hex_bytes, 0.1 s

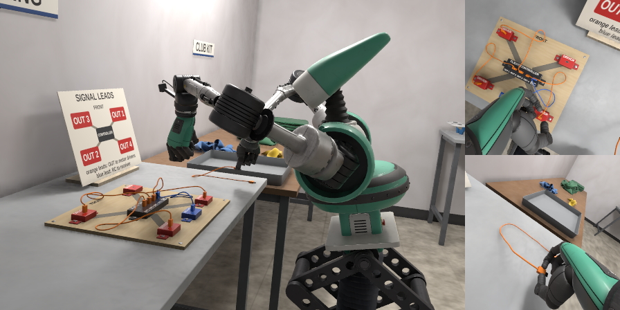R 45 357 1599, -19 98 -3, 10 5 99, 2, tips 18 34 106, 19 58 108, 6 45 63, -10 43 56, -22 42 51. L -108 267 1376, 40 69 60, 52 -71 47, 12, tips 18 -28 106, 17 -66 108, 6 -44 74, -10 -40 66, -21 -39 60. Base. Camera 419, 1 19 98, 100 -8 0

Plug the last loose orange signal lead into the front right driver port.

8897867BF840872740FFF800800800800800800800800800800800800800800800800800800800800800E08800800800800800800800800800800800800800800800800800800
